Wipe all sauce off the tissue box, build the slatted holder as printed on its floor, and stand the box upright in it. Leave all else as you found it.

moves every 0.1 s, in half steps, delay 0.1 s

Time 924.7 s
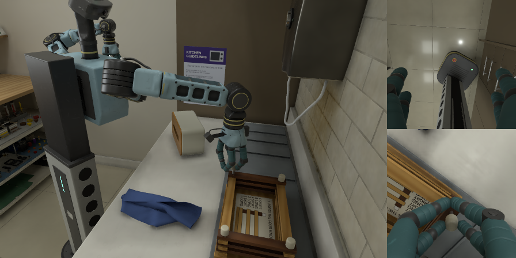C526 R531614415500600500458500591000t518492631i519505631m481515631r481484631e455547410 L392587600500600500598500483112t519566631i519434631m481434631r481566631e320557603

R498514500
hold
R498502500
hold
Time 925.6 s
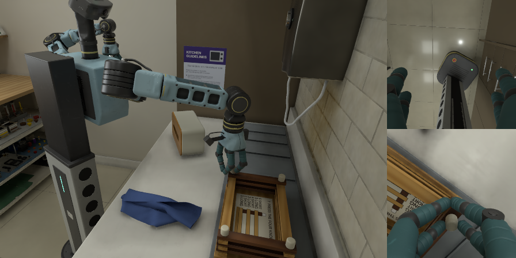C526 R531617415500600500458500591000t518492631i519505631m481515631r481484631e455548410 L392587600500600500598500483112t519566631i519434631m481434631r481566631e320557603

hold
hold
hold
Rt500501500i500498499m500495499r500504499
Rt500495500i500505500m500499499r500501499
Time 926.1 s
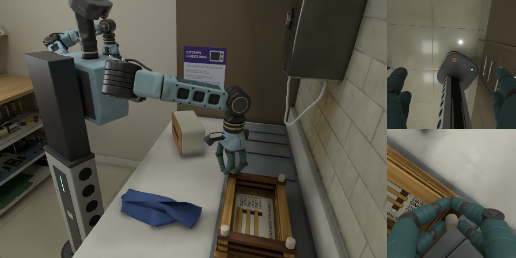C526 R531617415500600500458500591000t518492631i519505631m481515631r481484631e456548410 L392587600500600500598500483112t519566631i519434631m481434631r481566631e320557603

Rt500489501i500513501m500504500r500496500
Rt500488500i500515501m500505500r500495500
Rm500505500r500495500
Ri500506500m500503500r500497500
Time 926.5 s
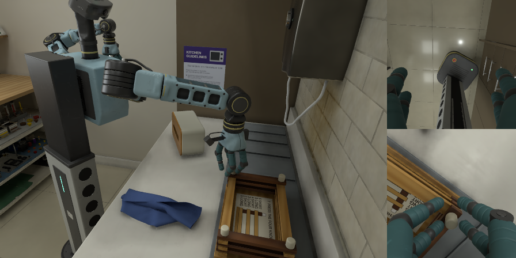C526 R531617415500600500458500591020t518481631i519517631m481519631r481481631e456548410 L392587600500600500598500483112t519566631i519434631m481434631r481566631e320557603

Rr500499500
hold
R507496505
R523494513
R539492518e539508502
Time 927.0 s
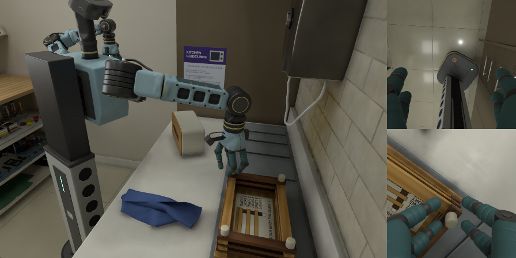C526 R531617415500600500458500591026t518479631i519521631m481521631r481479631e456548410 L392587600500600500598500483112t519566631i519434631m481434631r481566631e320557603

R545492521
R539492518
hold
hold
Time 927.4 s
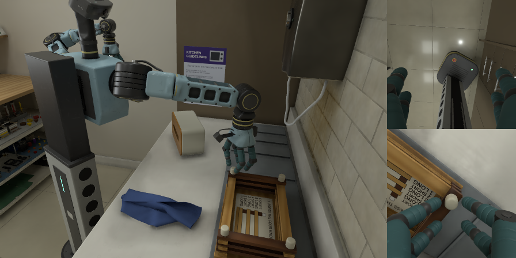C526 R538616418500600500458500591026t518479631i519521631m481521631r481479631e462549410 L392587600500600500598500483112t519566631i519434631m481434631r481566631e320557603

R500498502
Rt500505500i500494500m500495500r500505500
hold
Rt500505500i500494500m500495500r500505500
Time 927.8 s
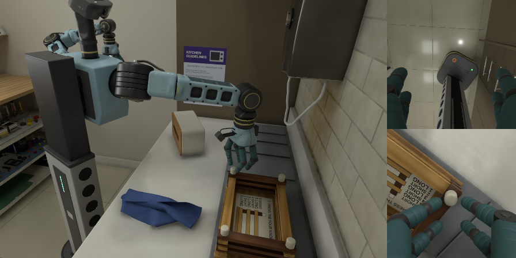C526 R539615419500600500458500591021t518482631i519519631m481519631r481481631e464549411 L392587600500600500598500483112t519566631i519434631m481434631r481566631e320557603

Rt500505500i500494500m500495500r500505500
Rt500505500i500494500m500495500r500505500
Rt501500500i500499500m500495500r500505500
Rm500495500r500505500
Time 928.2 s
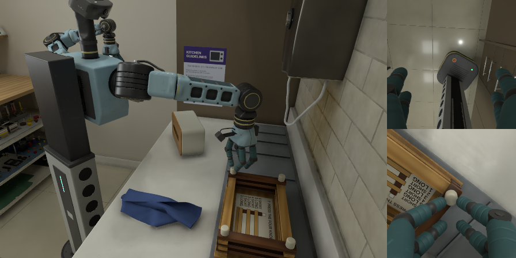C526 R539615419500600500458500591012t518486631i519514632m481513631r481487631e464549411 L392587600500600500598500483112t519566631i519434631m481434631r481566631e320557603

Rt500499500m500495500r500505500
Rm500495500r500505500
Rm500495500r500505500
Rt500507497i500489496m500492496r500508496
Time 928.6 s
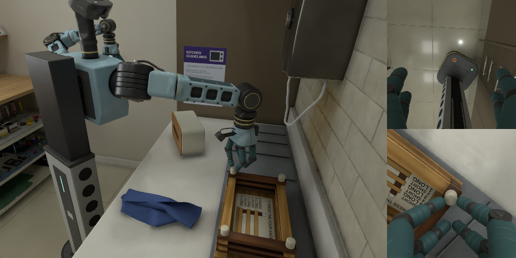C526 R539615419500600500458500591014t518484631i519514632m481508631r481492631e464549411 L392587600500600500598500483112t519566631i519434631m481434631r481566631e320557603

hold
Rm500493496r500507496
Rt500503499
R502506498
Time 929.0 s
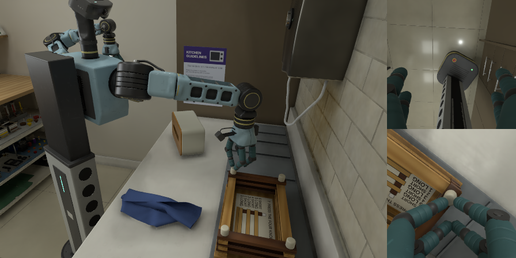C526 R539615419500600500458500591006t518488630i519510630m481506630r481494630e464549411 L392587600500600500598500483112t519566631i519434631m481434631r481566631e320557603

R503514497
R505524497
R507532496
R507534496
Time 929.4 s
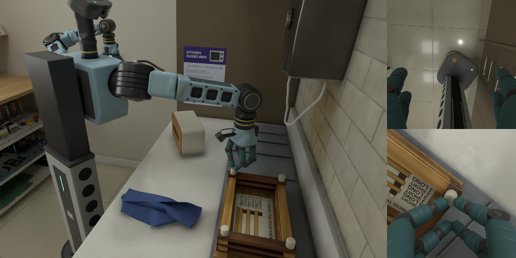C526 R539616419500600499458501591005t519489629i519511630m481506630r481494630e464549411 L391587601500600499598500483112t519566631i519434631m481434631r481566631e320557603

hold
hold
hold
R509534496
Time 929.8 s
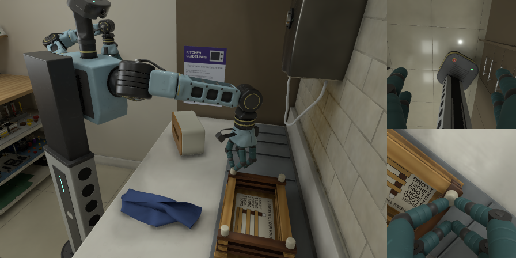C526 R539616419500600498458502591006t519489628i519512630m481506630r481494630e466549411 L390588601500600499598500483112t519566631i519434631m481434631r481566631e320557603

R509536496
hold
hold
Rt500503501i500488496m500491496r500509496
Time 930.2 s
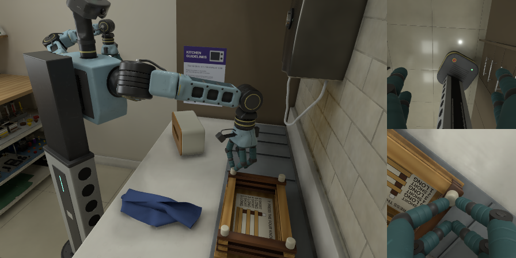C526 R539616419499600498458502591007t519490627i519513630m481506630r481494630e466549411 L390588601500600499598500483112t519566631i519434631m481434631r481566631e320557603

R508536498t500504501i500487496m500490496r500510496
Rt500505500i500485495m500489495r500511495
Ri500484495m500487494r500512494
R506528499t500506499i500483494m500486493r500513493
R502516500t500507499i500482493m500485492r500514492
R500506500t500508499i500481493m500484492r500516492
R496496501
